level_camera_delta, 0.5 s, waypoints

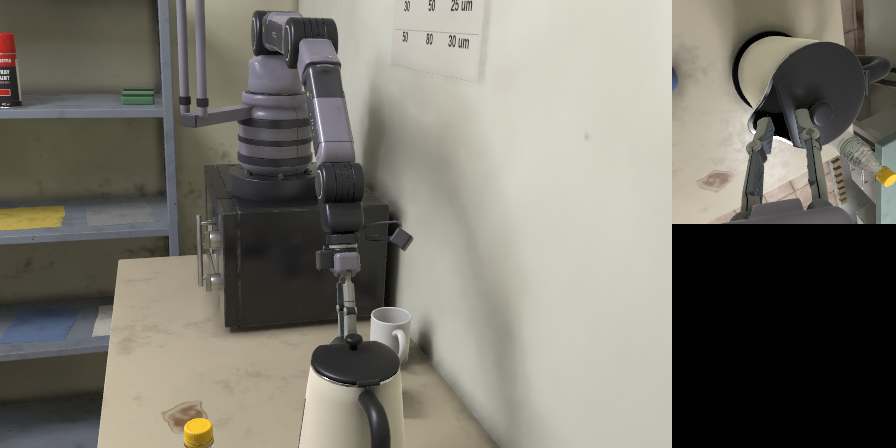R 28 407 834, 8 95 -31, 22 -32 -92, 23. Camera 646, 1 30 96, 100 -3 0

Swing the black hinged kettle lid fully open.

R504468484489500498501
